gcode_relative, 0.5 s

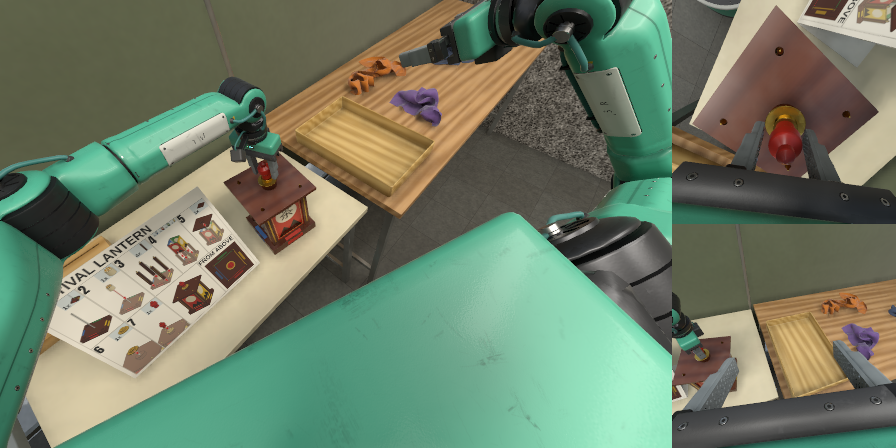R 469 -400 593, 85 0 -53, 14 -97 22, 110. L 653 -103 265, 1 0 -100, 72 70 1, 44. Base. Camera 117 -36 801, 47 -25 -84, -46 -89 0

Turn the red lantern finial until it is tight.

T2 G91 G1 X-0.3 Y0.0 Z0.2 A-0.6 B0.3 C44.5 S44.4
